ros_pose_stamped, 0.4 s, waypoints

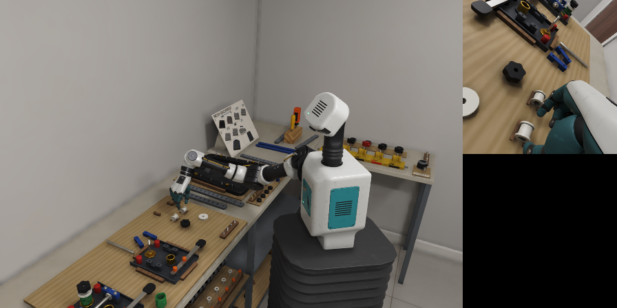R 515 -443 857, 0 0 -100, 58 81 1, 25, tips 15 19 125, 15 75 126, 7 43 74, -10 40 66, -22 39 59. Base. Camera 487 991 1773, -12 -90 -42, -99 13 2
pose: {position: {x: 0.5145, y: -0.4434, z: 0.8568}, orientation: {x: 0.304, y: 0.953, z: 0.002, w: 0.002}}
gripper: {position: 0.0251}
thumb: {thumb_x: 0.0154, thumb_y: 0.0189, thumb_z: 0.1245}
index: {index_x: 0.0154, index_y: 0.0749, index_z: 0.1255}
middle: {middle_x: 0.0067, middle_y: 0.0431, middle_z: 0.0737}
ring: {ring_x: -0.0101, ring_y: 0.0398, ring_z: 0.0660}
little: {little_x: -0.0217, little_y: 0.0387, little_z: 0.0592}
base: {forward: 0.0000, left: 0.0000, turn_left: 0.000}

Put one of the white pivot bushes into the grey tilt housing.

pose: {position: {x: 0.5112, y: -0.4423, z: 0.8353}, orientation: {x: 0.305, y: 0.952, z: 0.002, w: 0.001}}
gripper: {position: 0.0158}
thumb: {thumb_x: 0.0154, thumb_y: 0.0259, thumb_z: 0.1246}
index: {index_x: 0.0154, index_y: 0.0677, index_z: 0.1256}
middle: {middle_x: 0.0066, middle_y: 0.0439, middle_z: 0.0733}
ring: {ring_x: -0.0102, ring_y: 0.0397, ring_z: 0.0660}
little: {little_x: -0.0206, little_y: 0.0390, little_z: 0.0593}
base: {forward: 0.0001, left: 0.0002, turn_left: 0.000}
